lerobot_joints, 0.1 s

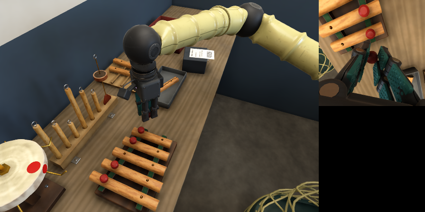R joints 104 35 91 91 102 99 17, 789 -109 129, -1 0 -100, 64 -77 -1, 18. Torso joints 402. Base. Camera 667 279 592, 14 -66 -73, -98 -21 0
{"j1.pos": 104.1, "j2.pos": 34.8, "j3.pos": 91.0, "j4.pos": 91.1, "j5.pos": 102.2, "j6.pos": 98.8, "j7.pos": 17.2, "grip.pos": 16, "t1.pos": 402.5, "forward.pos": 0.0, "left.pos": 0.0, "turn_left.pos": 0.0}

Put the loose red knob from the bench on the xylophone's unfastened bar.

{"j1.pos": 103.8, "j2.pos": 31.8, "j3.pos": 91.1, "j4.pos": 88.6, "j5.pos": 102.0, "j6.pos": 98.6, "j7.pos": 9.3, "grip.pos": 0, "t1.pos": 402.5, "forward.pos": 0.0, "left.pos": 0.0, "turn_left.pos": 0.0}
